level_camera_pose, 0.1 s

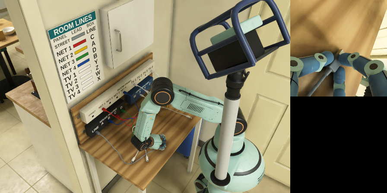R 102 1181 973, 54 64 54, 84 -35 -43, 12, tips 0 -17 146, 8 4 147, -14 9 147. Base. Camera 1200, 0 64 76, 100 1 0
R525795493554564554584465457012t500500500i500500500m500500500 B500500500

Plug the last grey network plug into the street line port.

R525795493554564554584465457008t500502500i497498498m503497499
